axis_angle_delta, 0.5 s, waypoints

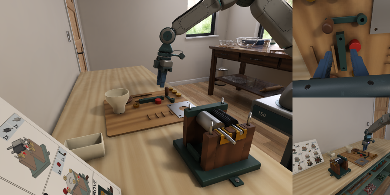R 545 -330 95, 17 -1 -98, 2 100 0, 34. Base. Camera 824 374 342, -25 -89 -39, -95 30 -6

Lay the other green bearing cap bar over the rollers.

position: 4.1 -0.1 -3.3; gripper: 2.6
